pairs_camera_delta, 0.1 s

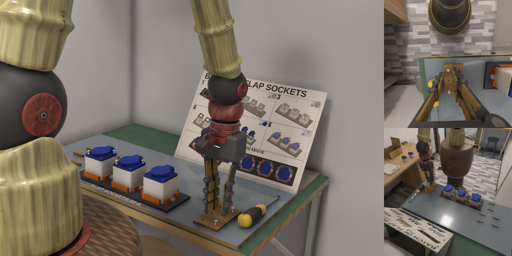R 61 175 1045, -5 95 32, -83 -22 52, 22. Camera 559, 5 -95 -31

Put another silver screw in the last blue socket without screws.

position x=+0 y=+3 z=+1 rotation rx=+0.0 ry=+0.1 rz=-0.3
